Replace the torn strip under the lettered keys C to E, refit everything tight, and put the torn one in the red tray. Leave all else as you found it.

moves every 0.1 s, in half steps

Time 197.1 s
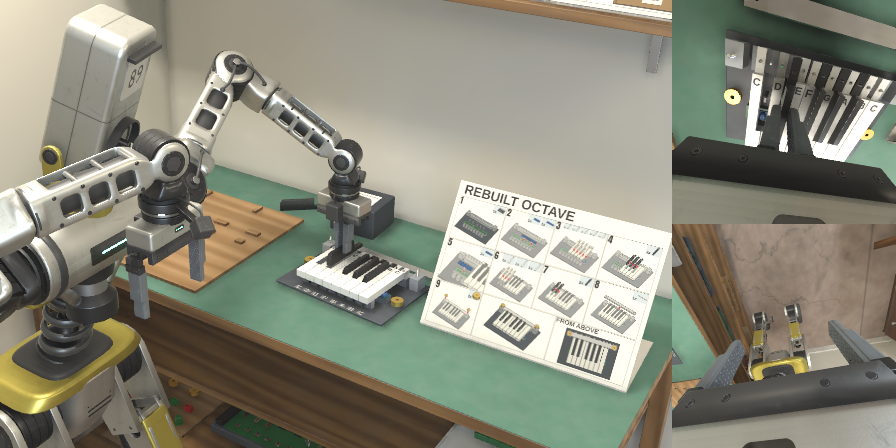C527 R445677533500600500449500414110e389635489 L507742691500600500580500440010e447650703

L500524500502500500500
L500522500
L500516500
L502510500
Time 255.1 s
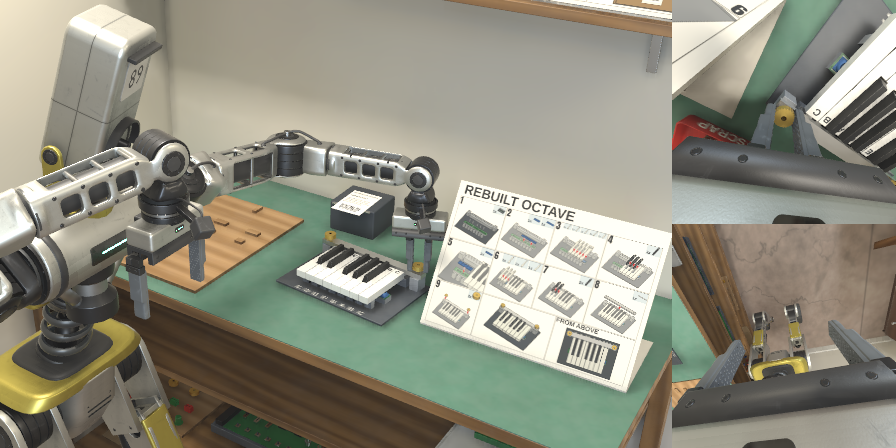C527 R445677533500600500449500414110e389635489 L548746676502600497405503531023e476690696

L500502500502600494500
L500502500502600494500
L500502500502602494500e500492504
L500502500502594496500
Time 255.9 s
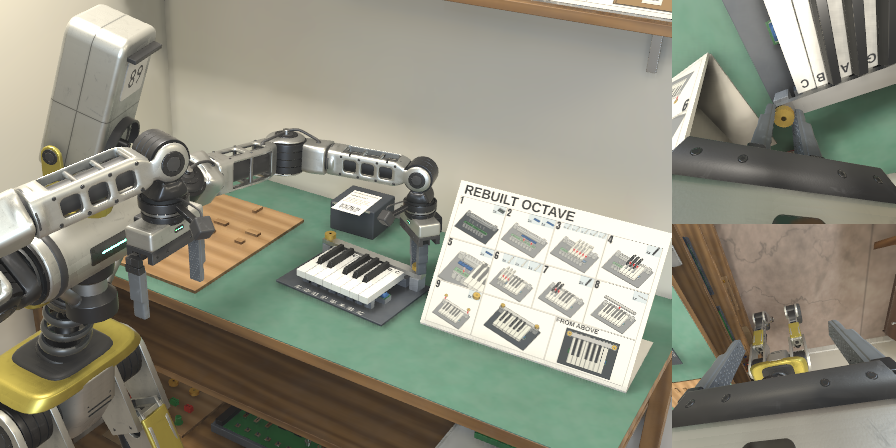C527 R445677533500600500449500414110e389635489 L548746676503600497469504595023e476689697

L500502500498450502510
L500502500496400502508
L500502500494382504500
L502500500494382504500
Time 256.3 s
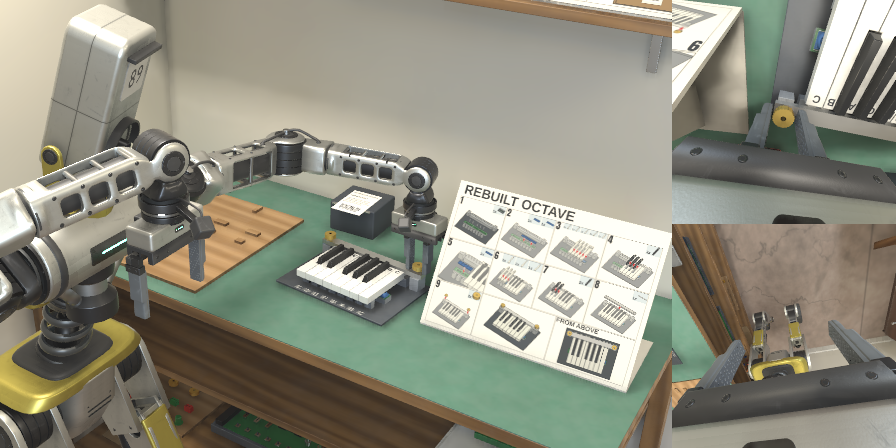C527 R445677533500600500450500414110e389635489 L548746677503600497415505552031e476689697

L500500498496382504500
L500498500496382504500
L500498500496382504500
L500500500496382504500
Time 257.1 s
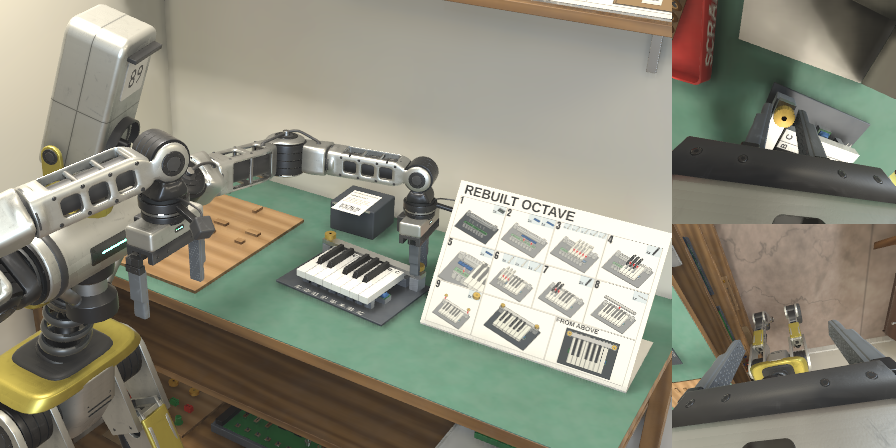C527 R445677533500600500449500414110e389635489 L548746676503600497467498406031e476689697

L500500500496382504500
L500498500496382504500
L500500500496382504500
L500500500496384504500
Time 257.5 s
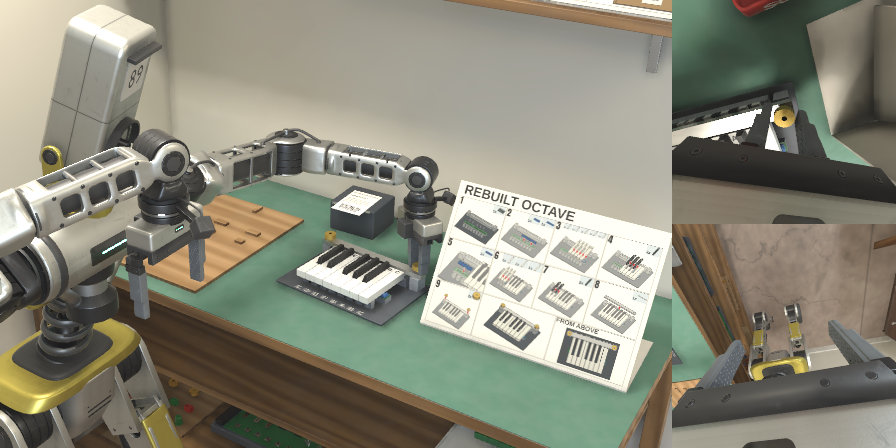C527 R445677533500600500449500414110e389635489 L548746677503600497553496415031e476689697

L500500500496384504500
L500500500496382504500
L500500500496382504500
L500500500496390504500
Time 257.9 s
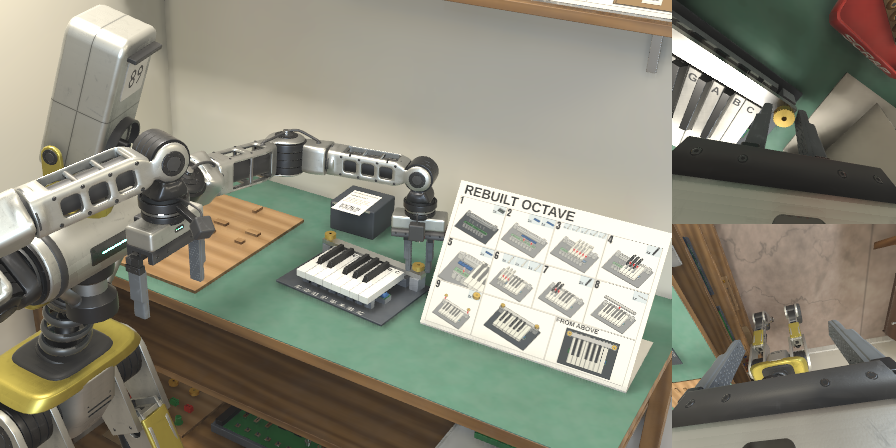C527 R445677533500600500449500414110e389635489 L548746677503600497599496487031e476689697

L500498500498432502500
L500498500500476500500
L500500500
hold
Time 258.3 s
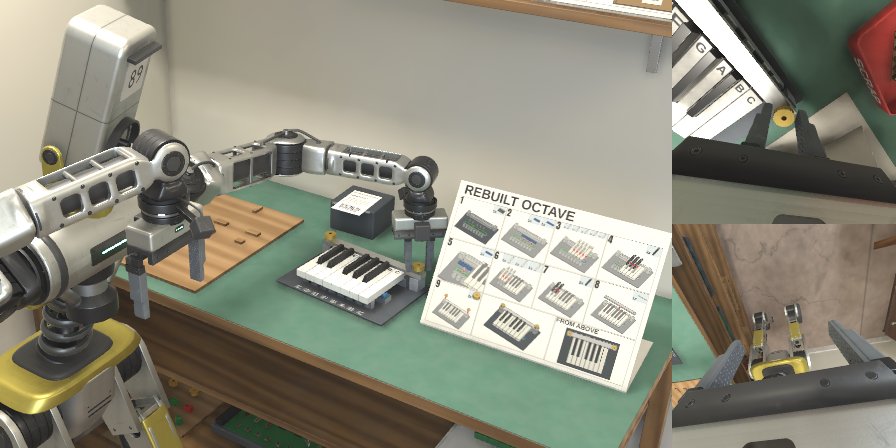C527 R445677533500600500450500414110e389635489 L548745677504600497600497508031e476689697

L500500500500510500469
L500500500502550498500
L500500500502594496500
L500500500504614496500
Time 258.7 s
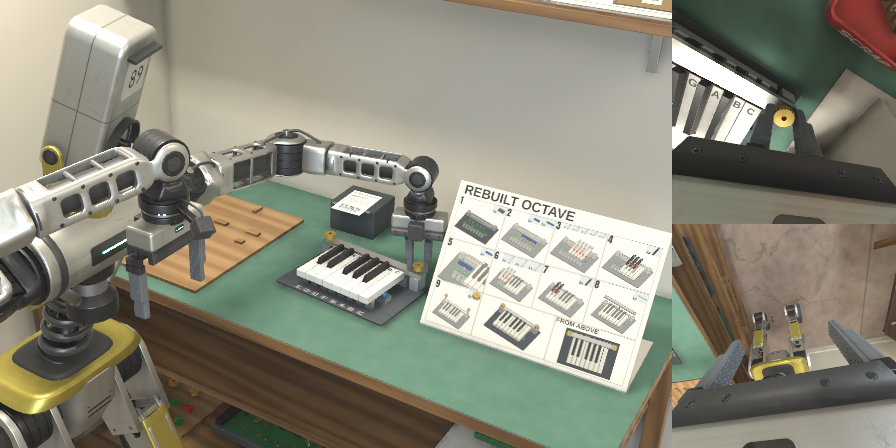C527 R445677533500600500449500414110e389635489 L548745677503600497592496461025e476689697

L500500500504618496500
L500500500504618494500
L500500500502618494500
L500500500502618496500e496492504
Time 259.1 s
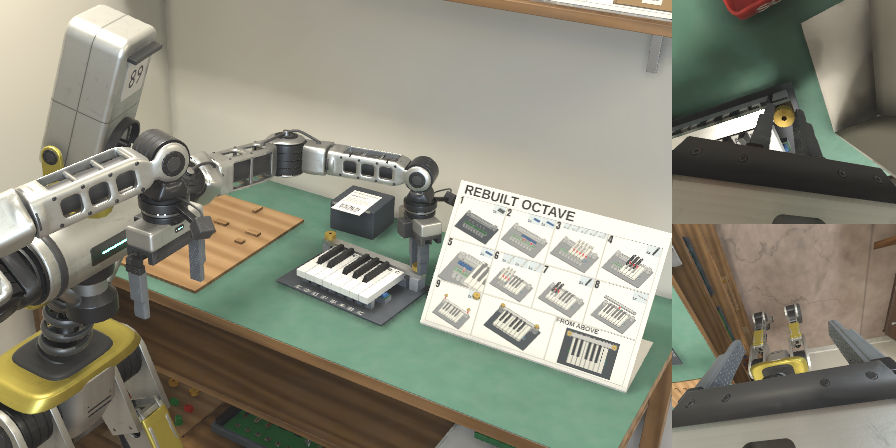C527 R445677533500600500449500414110e389635489 L548746677503600497537496407025e476689697

L500500500504618496500
L500500500504618496500
L500500500504616496500
L500500500504616496500
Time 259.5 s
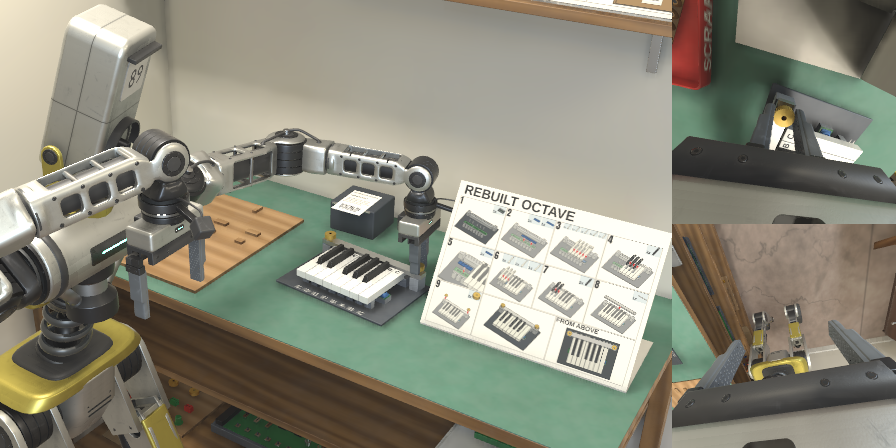C527 R445677533500600500449500414110e389635489 L548746676503600496442499418025e476689697

L500500500504618494500
L500500500504618494500
L500500500506618494500
L500500500506618494500
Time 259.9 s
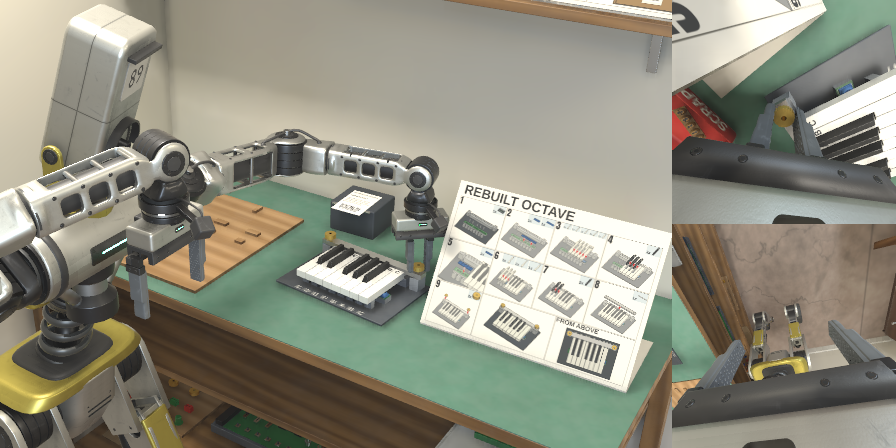C527 R445677533500600500449500414110e389635489 L548746676503600497400502494025e476689696

L500500500504618494500
L500500500504618494500
L500500500504618492500
L500500500502618494500
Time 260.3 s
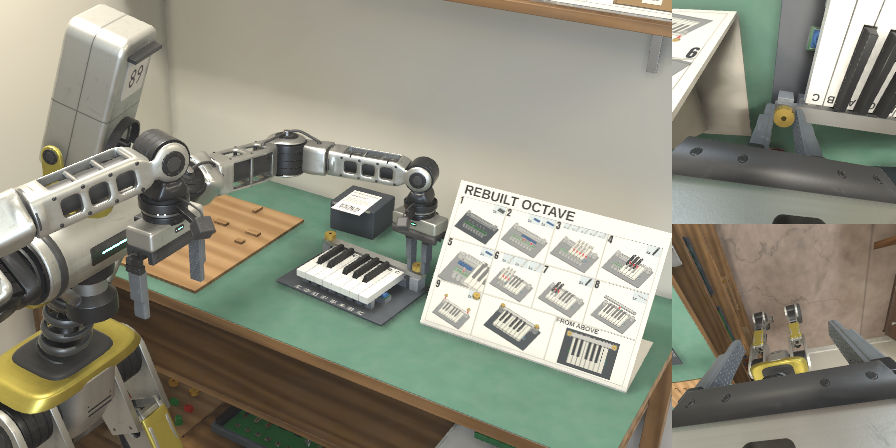C527 R445677533500600500449500414110e389635489 L548746676503600498425504566025e476689696

L500500500502610494500
L502500500500568496500
L500500500500524498500
hold
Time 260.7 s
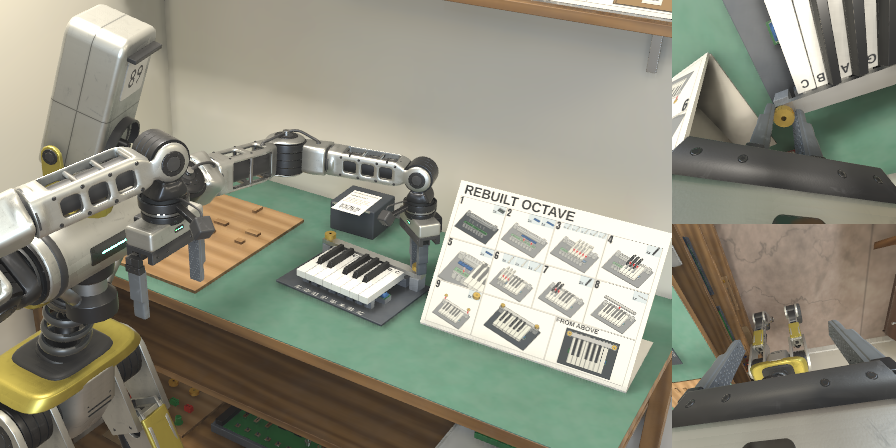C527 R445677533500600500449500414110e389635489 L548746676503600497469504595025e476689697

hold
L500500500498450502510
L500500500496400504506
L502500500494384502500
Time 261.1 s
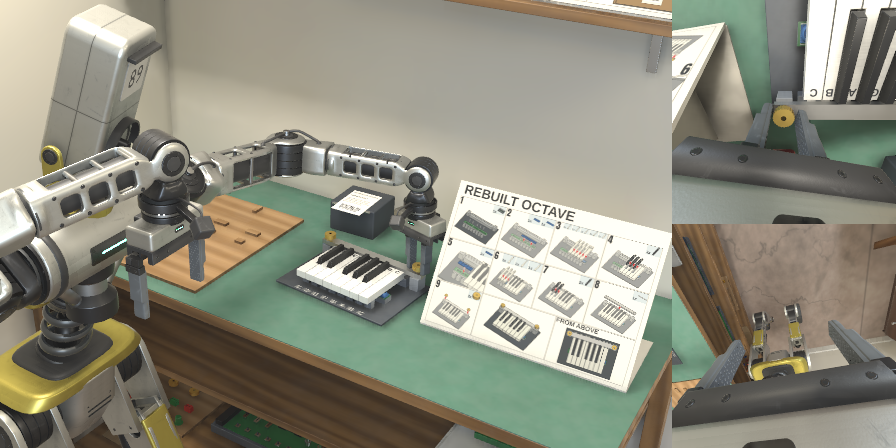C527 R445677533500600500449500414110e389635489 L548746676503600497437504577031e476689696

L502500500496382502500e500494502
L500500500496382504500
L500498500496382504500
L500500500496382504500
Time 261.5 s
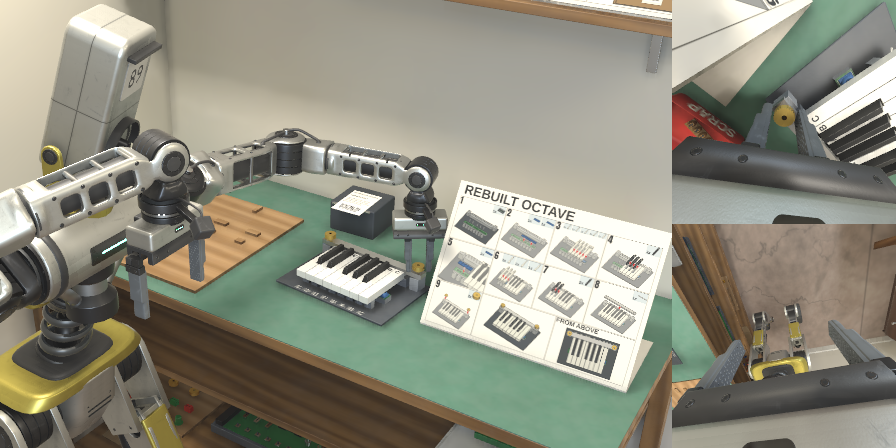C527 R445677533500600500449500414110e389635489 L548746677504600497401503488031e476689697

L500500498496382504500
L500500498496384504500
L500500500496384504500
L500500500496382504500
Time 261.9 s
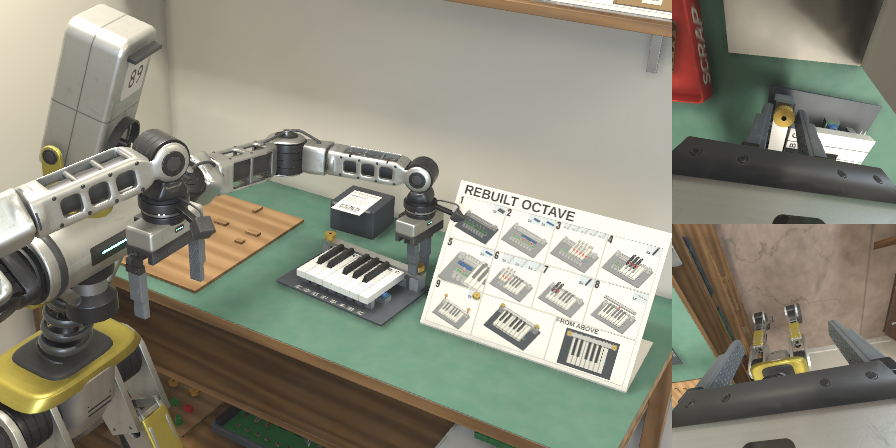C527 R445677533500600500449500414110e389635489 L548746676503600497447500415031e476689696

L500500500496382504500
L500500500496382504500
L500500500496382504500
L500500500496382504500
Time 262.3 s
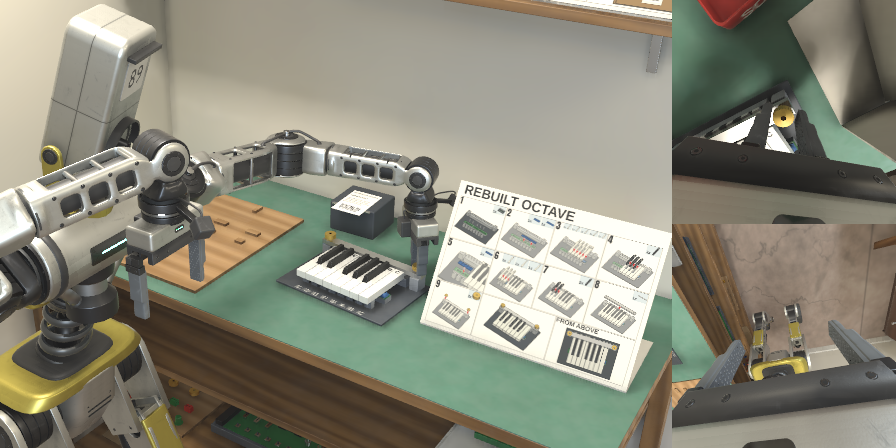C527 R445677533500600500449500414110e389635489 L548746676503600497533496406031e476690696

L500500500496382504500
L500500502496384502500e500490504
L498500502496384502500
L500498500496382504500
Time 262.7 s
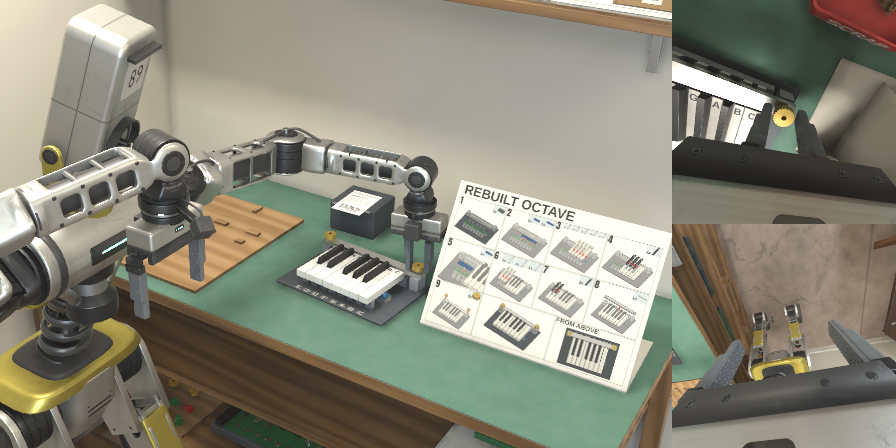C527 R445677533500600500449500414110e389635489 L548745677504600497594495466031e476688697

L500502500496390504500
L500502500498432502500
L500500500498476500500
hold
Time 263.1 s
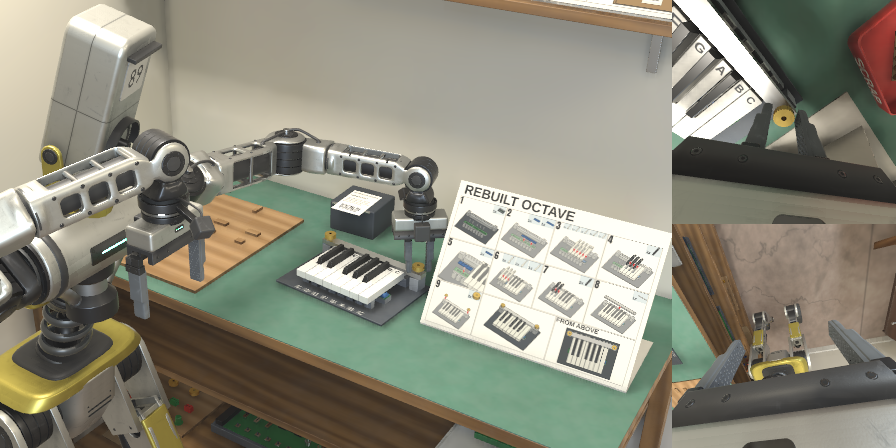C527 R445677533500600500449500414110e389635489 L548746677504600497600496508031e476689697

L500500500
L500500500500510500469
L500500500502550498500
L500500500504594498500
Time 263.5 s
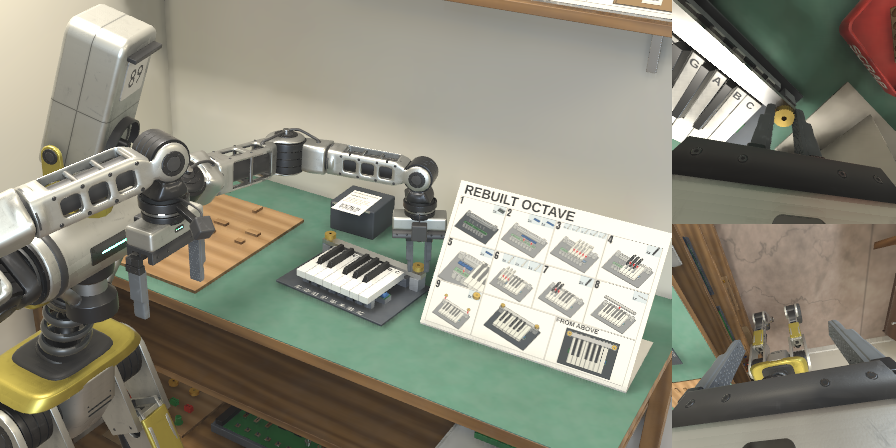C527 R445677533500600500449500414110e389635489 L548746677503600497598496482023e476689697

L500500500504614496500
L500500500504618494500
L500500500504618494500
L500500500504618494500
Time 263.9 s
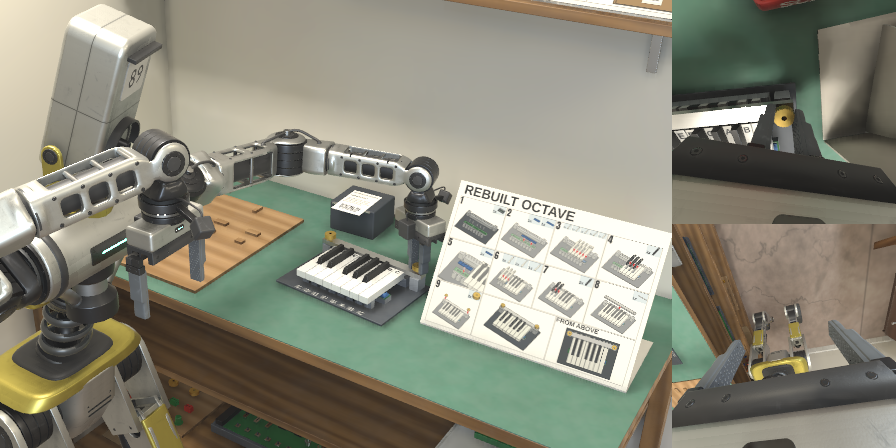C527 R445677533500600500449500414110e389635489 L548746677503600497548496412023e476689696

L500500500504618494500
L500500500502618496500
L500500500502618496500
L500500500504616496500
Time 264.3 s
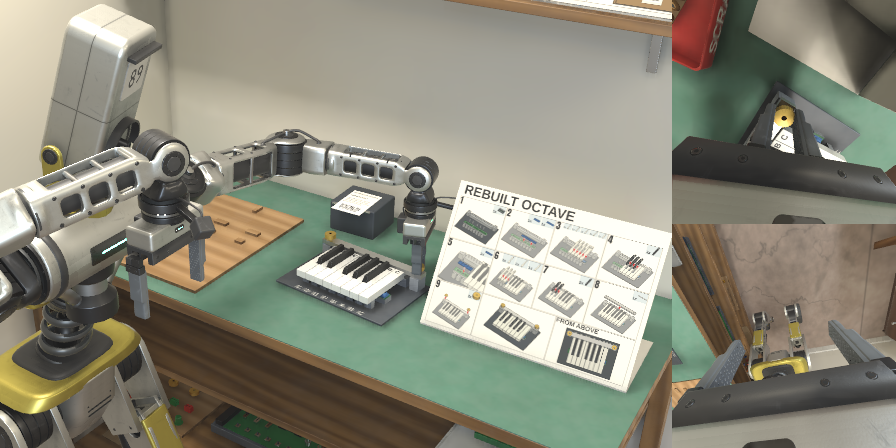C527 R445677533500600500449500414110e389635489 L548746676503600496472497404023e476689697

L500500500504616494500
L500500500504618494500
L500500500506618494500
L500500500506618494500
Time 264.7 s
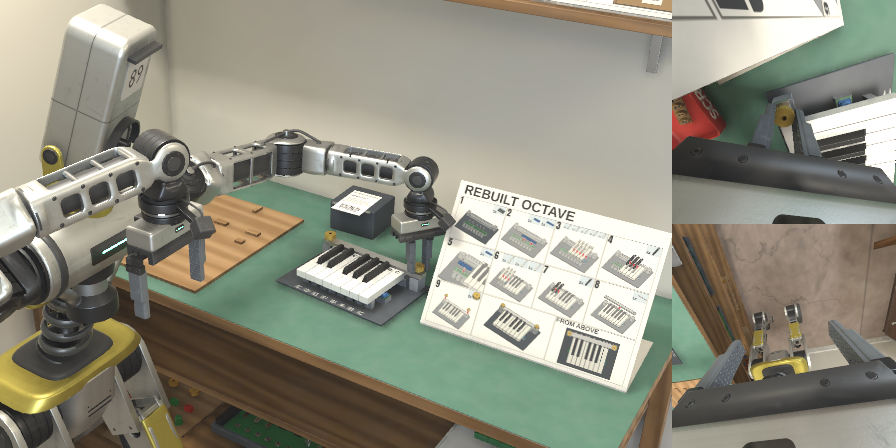C527 R445677533500600500449500414110e389635489 L548746676503600496404502472023e476689697

L500500500506618494500
L500500500504618494500e502492502
L500500500504618494500
L500500500504618494500
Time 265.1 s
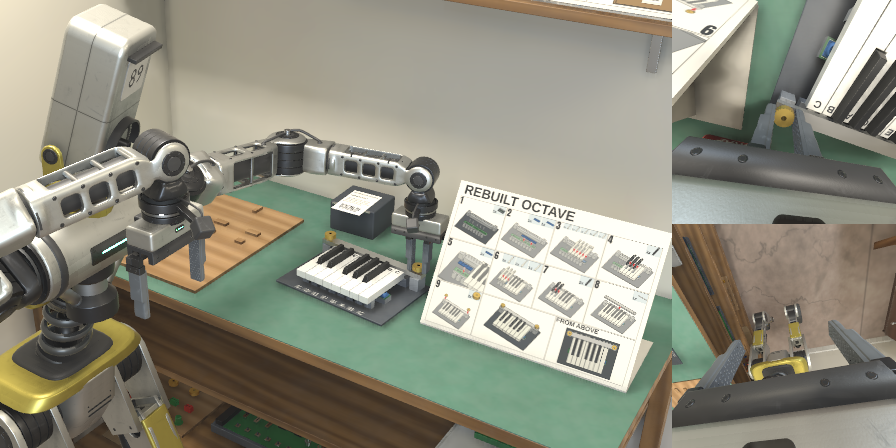C527 R445677533500600500449500414110e389635489 L548746676502600497418504557023e477689696

L500500500504618492500
L500500500502610494500
L500500500500568496500
L500500500500524498500
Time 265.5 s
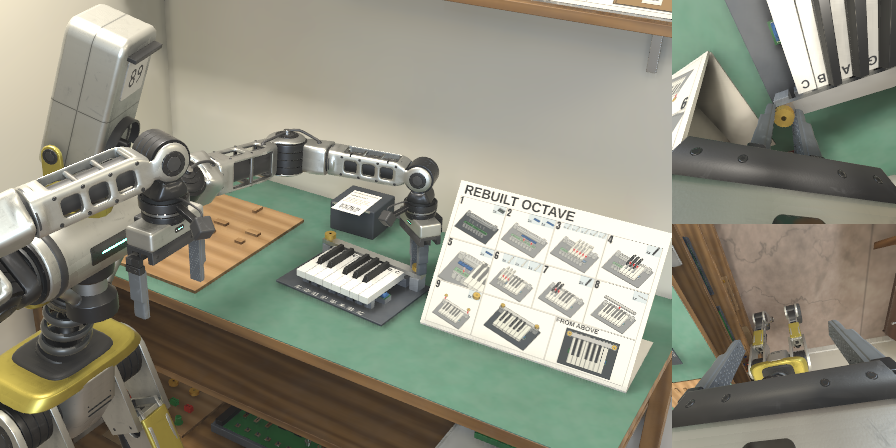C527 R445677533500600500449500414110e389635489 L548746676503600497468504595023e476689696

hold
hold
L500500500498450500510
L500500500496400502508
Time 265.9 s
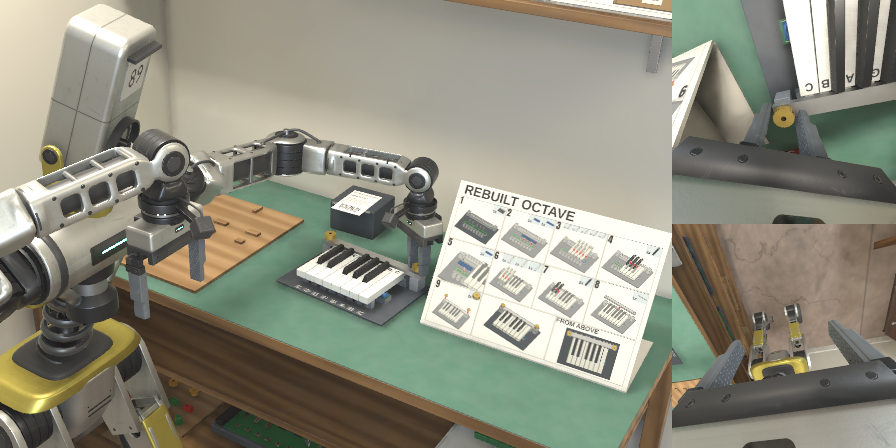C527 R445677533500600500449500414110e389635489 L548746676503600497455504589033e476689697

L500500500496384502500
L502500500496382504500
L502500500496382504500
L500500500496382504500
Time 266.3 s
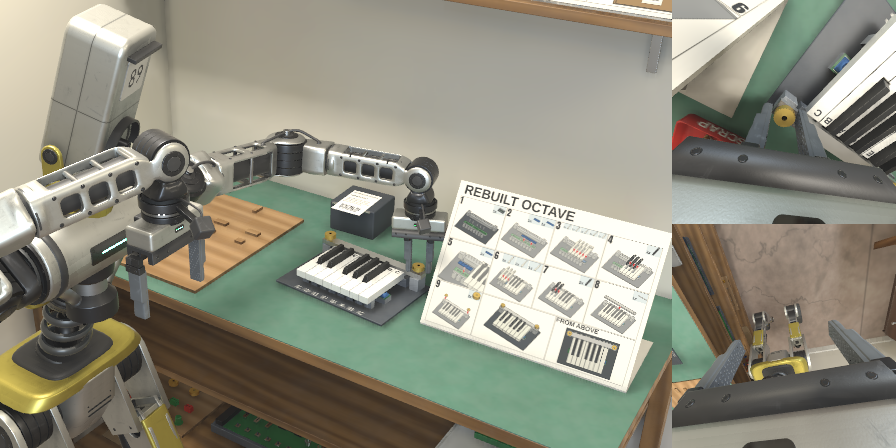C527 R445677533500600500449500414110e389635489 L548746677503600497402504521031e476689696

L500498498496382504500
L500498500496382504500
L500502500496384504500
L500502500496384504500
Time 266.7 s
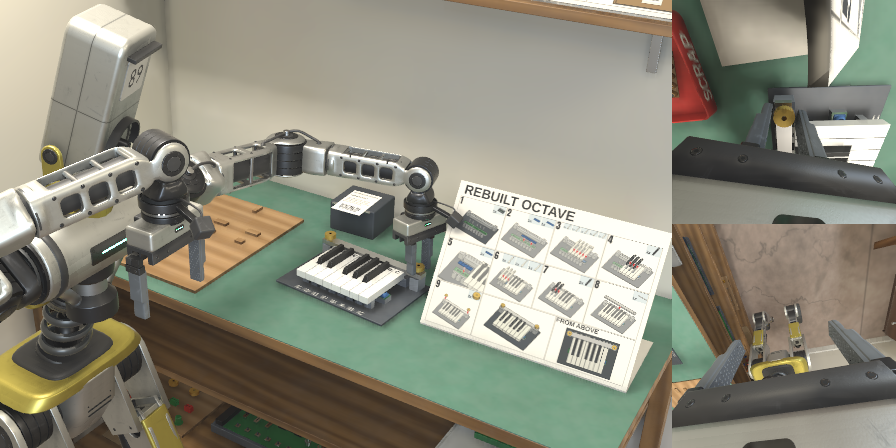C527 R445677533500600500449500414110e389635489 L548746676503600497422501437031e476689696

L500500500496382504500
L500498500496382504500
L500500500496382504500e496492504
L498500500496382504500
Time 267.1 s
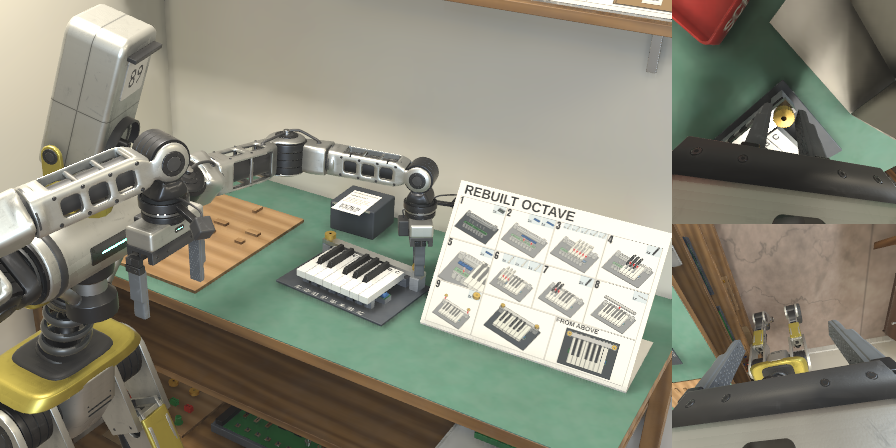C527 R445677533500600500449500414110e389635489 L548746676504600497511497401031e476689696

L500498500496382504500
L500502500496384504500
L500502500496384504500
L500500500496382504500
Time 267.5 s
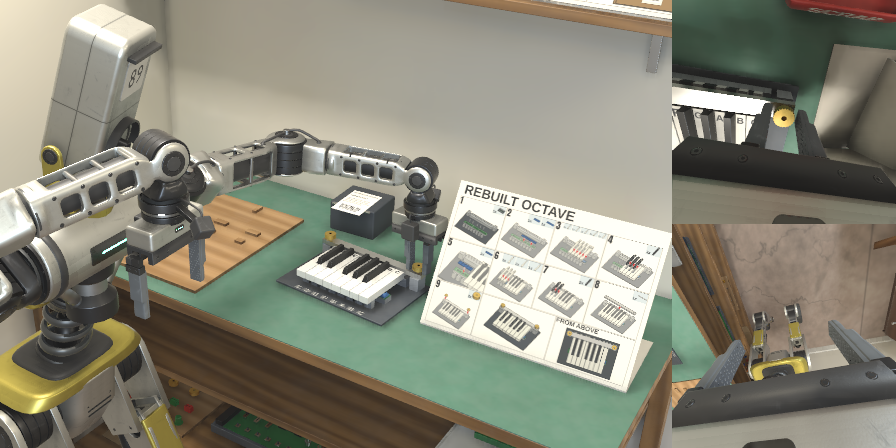C527 R445677533500600500449500414110e389635489 L548746676503600497584496446031e476689697

L500500500496382504500
L500500500496390504500
L500500500498432502500
L500500500500476500500
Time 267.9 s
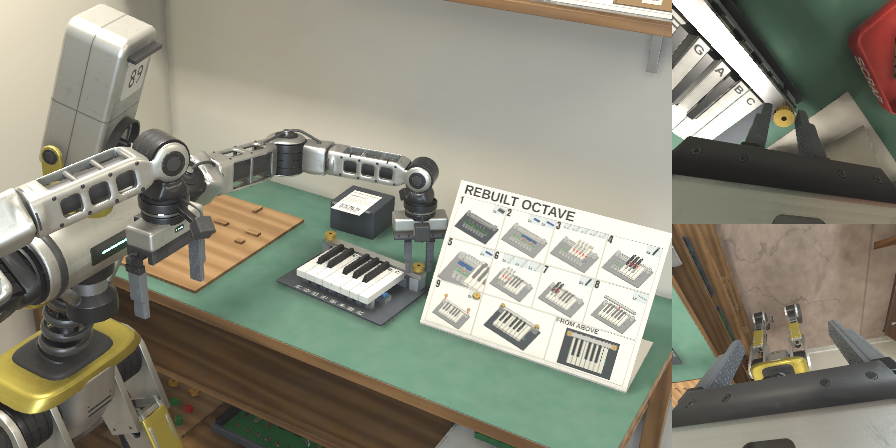C527 R445677533500600500449500414110e389635489 L548746677503600497600497506031e476689696

hold
hold
L500500500502550498469
L500500500502600496500
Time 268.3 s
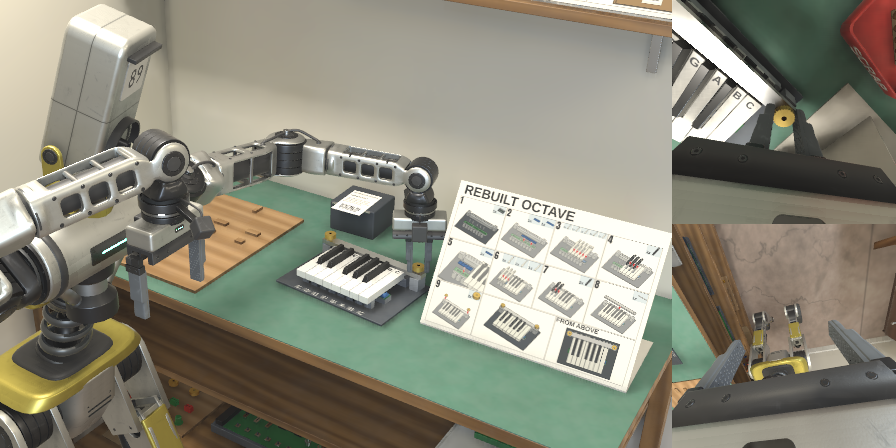C527 R445677533500600500449500414110e389635489 L548746677503600497600496493025e476689697

L500500500504618496500
L500500500504618496500
L500500500504618494500
L500500500502618494500
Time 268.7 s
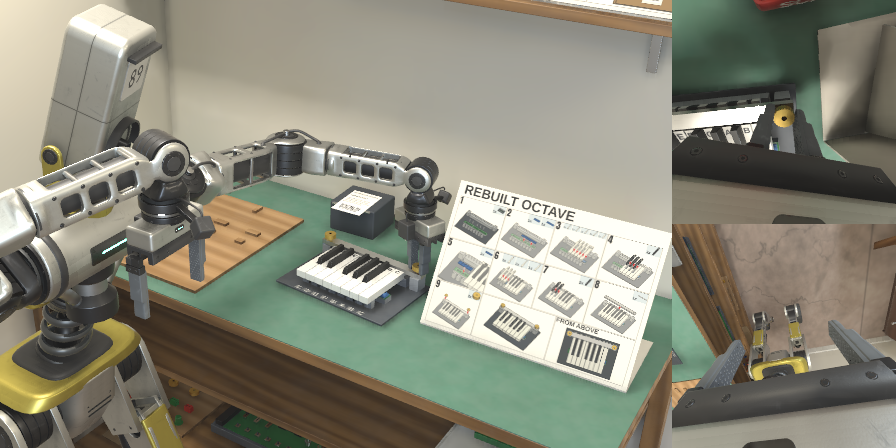C527 R445677533500600500449500414110e389635489 L548746677504600497547496412025e476689697

L500500500502618496500
L500500500504616496500
L500500500504616496500
L500500500504618496500
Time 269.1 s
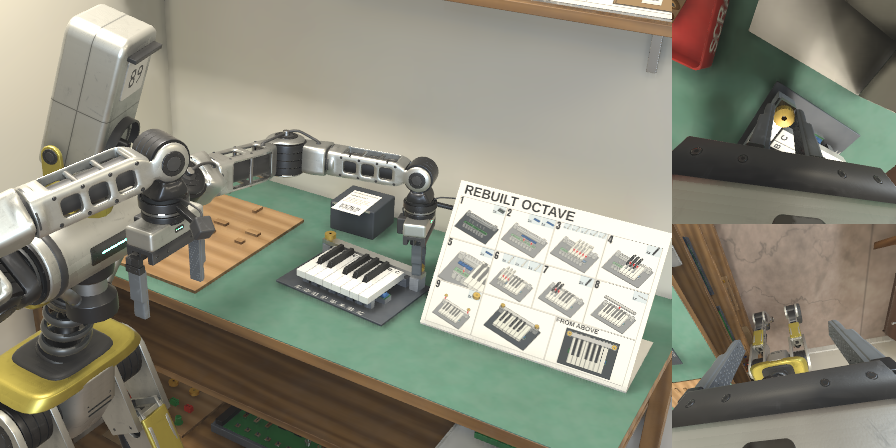C527 R445677533500600500449500414110e389635489 L548746676503600496462498408024e476689697

L500500500504618496500e500492502
L500500500506618494500
L500500500506618494500
L500500500504618496500
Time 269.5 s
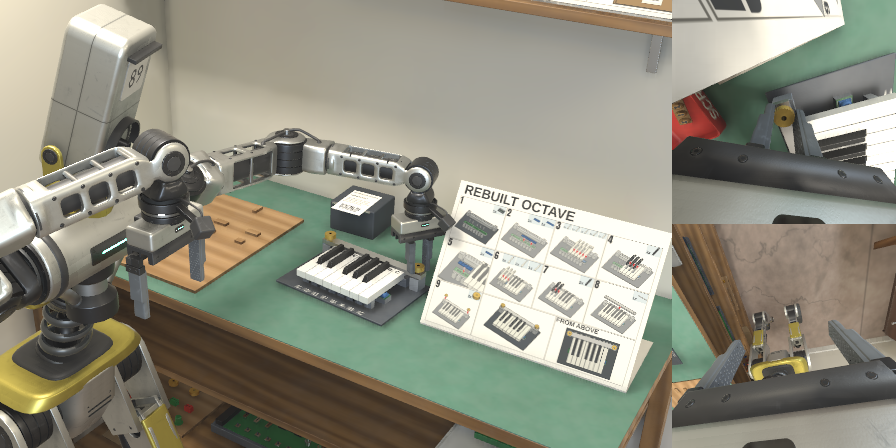C527 R445677533500600500449500414110e389635489 L548746676503600496404502472024e476689697

L500500500504618494500
L500500500504618494500
L500500500504618494500
L500500500504618494500
